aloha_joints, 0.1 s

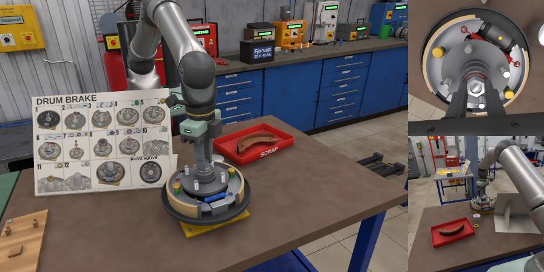R joints -5 54 -7 61 7 65 140, 711 20 143, 1 1 -100, -61 79 0, 23. Torso joints 586. Camera 1232 -169 487, -84 31 -44, 37 93 -6
[-0.093, 0.936, -0.130, 1.069, 0.122, 1.138, 2.451, 0.21, 0.586]

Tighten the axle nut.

[-0.098, 0.936, -0.141, 1.070, 0.123, 1.138, 2.485, 0.00, 0.586]
